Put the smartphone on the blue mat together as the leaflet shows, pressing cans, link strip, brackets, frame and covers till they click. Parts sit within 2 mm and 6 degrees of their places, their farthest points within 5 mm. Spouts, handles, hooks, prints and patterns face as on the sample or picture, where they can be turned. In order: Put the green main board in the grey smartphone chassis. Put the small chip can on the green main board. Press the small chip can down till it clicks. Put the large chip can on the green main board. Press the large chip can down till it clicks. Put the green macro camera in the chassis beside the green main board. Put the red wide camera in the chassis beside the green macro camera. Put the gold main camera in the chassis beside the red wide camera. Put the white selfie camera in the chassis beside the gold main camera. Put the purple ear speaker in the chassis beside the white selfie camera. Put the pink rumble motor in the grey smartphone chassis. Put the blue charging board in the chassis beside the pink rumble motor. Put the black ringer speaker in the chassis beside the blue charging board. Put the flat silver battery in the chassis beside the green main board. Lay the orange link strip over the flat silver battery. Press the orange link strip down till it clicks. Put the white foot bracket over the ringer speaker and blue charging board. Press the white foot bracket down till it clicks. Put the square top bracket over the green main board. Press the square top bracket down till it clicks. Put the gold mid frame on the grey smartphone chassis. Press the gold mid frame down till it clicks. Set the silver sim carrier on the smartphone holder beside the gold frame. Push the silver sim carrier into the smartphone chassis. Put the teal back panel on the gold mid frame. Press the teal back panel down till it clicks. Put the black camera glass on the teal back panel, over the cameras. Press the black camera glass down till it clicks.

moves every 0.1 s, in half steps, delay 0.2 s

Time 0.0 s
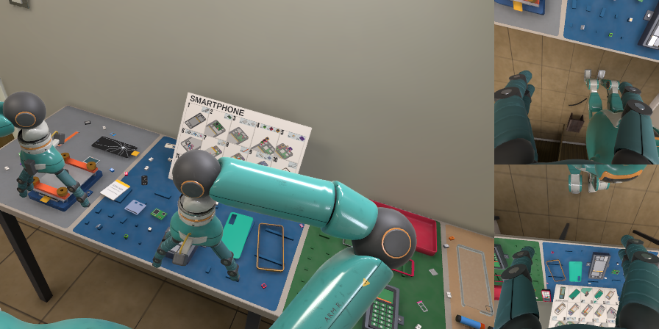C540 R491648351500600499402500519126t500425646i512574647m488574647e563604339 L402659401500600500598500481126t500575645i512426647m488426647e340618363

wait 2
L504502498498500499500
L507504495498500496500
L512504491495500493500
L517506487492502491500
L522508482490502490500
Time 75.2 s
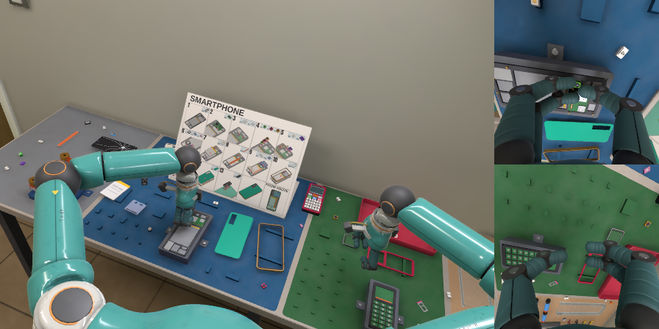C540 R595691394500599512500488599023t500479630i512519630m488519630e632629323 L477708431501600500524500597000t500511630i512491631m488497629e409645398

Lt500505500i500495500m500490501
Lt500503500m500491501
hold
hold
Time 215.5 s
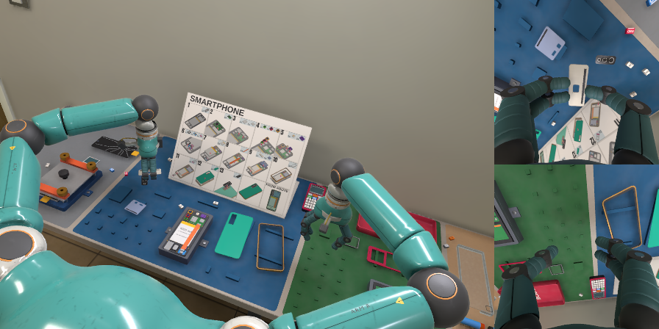C540 R568686401499600500410499543056t500463645i512536647m488536647e591628330 L445692459500600500463500593019t500520630i512484630m488484631e378640426

L534510429500408500500
L534512429500406500500
L534510429500406500500e516494504
L534510429500406500500e520488505
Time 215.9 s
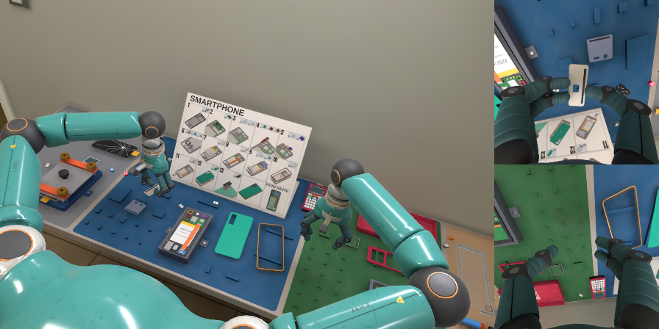C540 R568686401499600500410499543056t500463645i512536647m488536647e591628330 L453695443500600499412500547019t500520630i512484630m488484631e380639427

L534508429501406498500e520494505
L534508429501406498500e527494506
L535510428498406499500e531490506
L535512428498406499500
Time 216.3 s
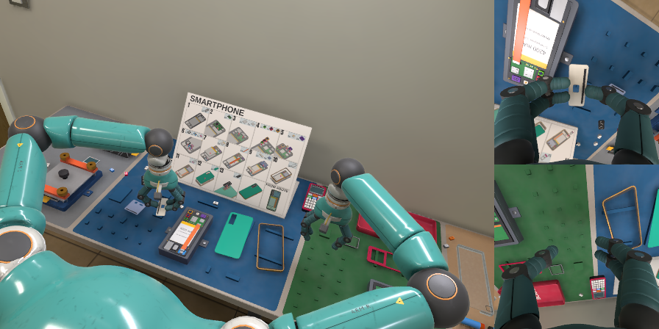C540 R568686401499600500410499543056t500463645i512536647m488536647e591628330 L461698425501600499404500471019t500520630i512484630m488484631e385637428

L533510431501406498500
L531512435501408498500
L528516443499416497500e539494504
L522524450498432499500
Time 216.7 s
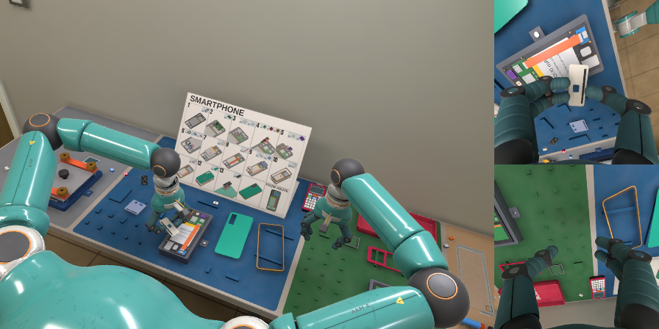C540 R568686401499600500410499543056t500463645i512536647m488536647e591628330 L468700412502600499439501421019t500520630i512484630m488484631e394636429

L513528469498462499500
L505530487
L502520497500498500500
hold
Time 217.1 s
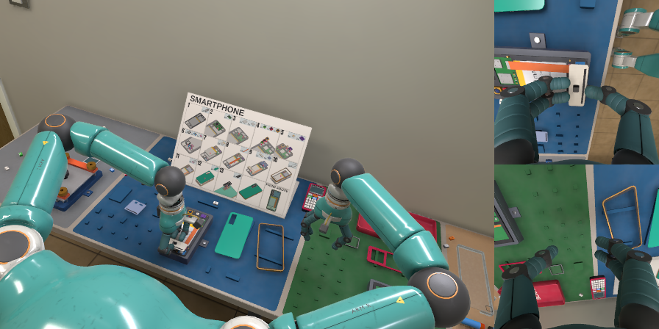C540 R568686401499600500410499543056t500463645i512536647m488536647e591628330 L471705404502600499467500406019t500520630i512484630m488484631e399637430

hold
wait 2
L500502504
L500502507
hold
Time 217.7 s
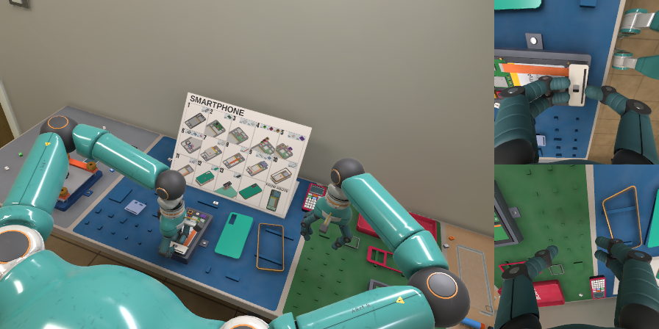C540 R568686401499600500410499543056t500463645i512536647m488536647e591628330 L471706404502600499467500406019t500520630i512484630m488484631e400638431

hold
L500502500
L500502500503500499500
L500500500
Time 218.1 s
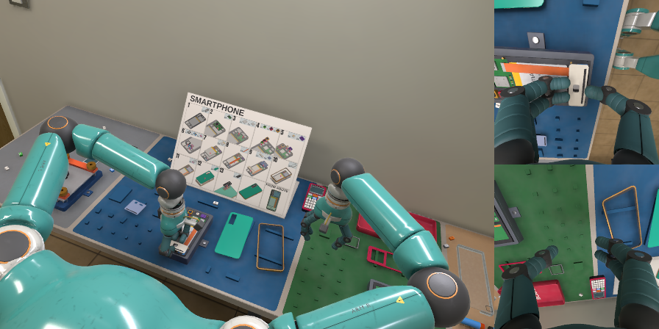C540 R568686401499600500410499543056t500463645i512536647m488536647e591628330 L471707405502600499467500406019t500520630i512484630m488484631e400638431

L500498500500500500500
hold
hold
L500502500
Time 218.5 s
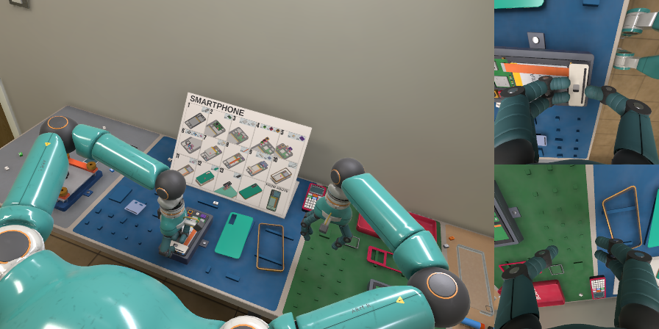C540 R568686401499600500410499543056t500463645i512536647m488536647e591628330 L471707405502600500467501406019t500520630i512484630m488484631e400638431

L500504500498500499500
L500504500
L500502500
L500502500
hold
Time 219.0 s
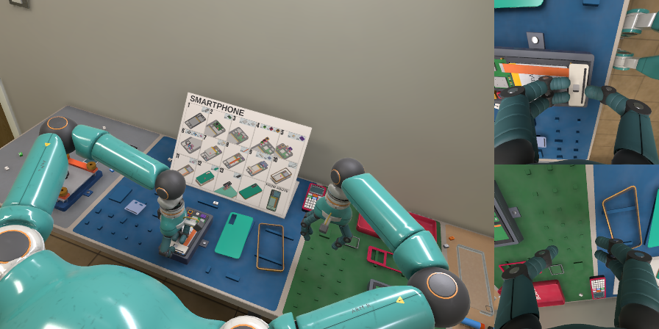C540 R568686401499600500410499543056t500463645i512536647m488536647e591628330 L471707405503600499467500406019t500520630i512484630m488484631e399638431

hold
Lt500498499i500503498m500502499
Lt500499500i500501500m500501500
Lt500501500i500499500m500499500
Lt500502500i500498500m500498500
Lt500504500i500496500m500496500
Lt500503500i500496500m500495500
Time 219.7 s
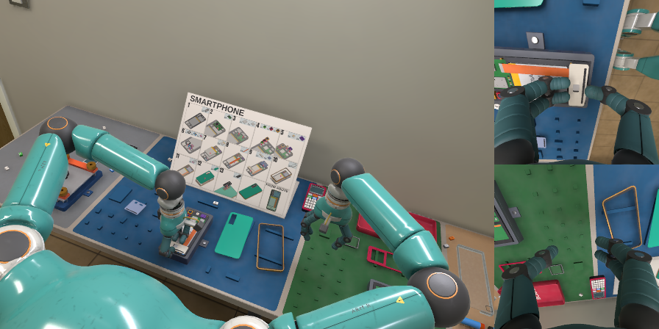C540 R568686401499600500410499543056t500463645i512536647m488536647e591628330 L471708405503600499467500406020t500520630i512483630m488483631e399639431

hold
Li500498500m500498500
hold
L500496500t500499500
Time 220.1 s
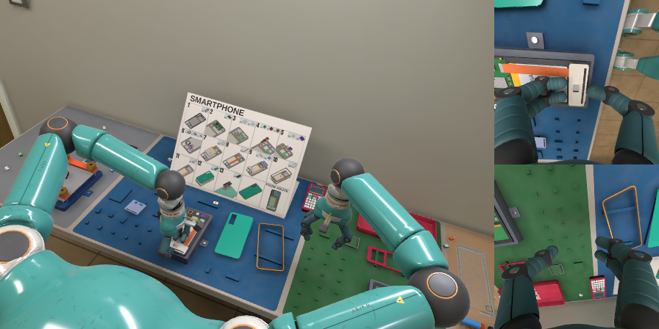C540 R568686401499600500410499543056t500463645i512536647m488536647e591628330 L471708405503600499467500406027t500523630i512479630m488478631e399639431

L500492500t500499500
L500488500
L500484500
hold
hold
